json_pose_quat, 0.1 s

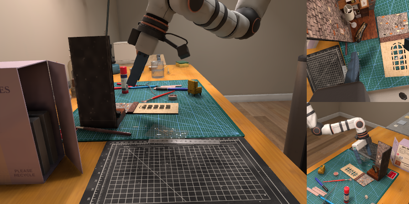R 507 -334 117, 34 -26 -90, -71 -70 -7, 96. Camera 826 76 228, -65 -69 -31, -72 69 -4
{"arm": {"position": [0.507, -0.334, 0.117], "rotation": [0.054, 0.896, -0.386, 0.213], "gripper": 0.096}}

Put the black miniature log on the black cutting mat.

{"arm": {"position": [0.509, -0.336, 0.114], "rotation": [0.058, 0.892, -0.389, 0.223]}}
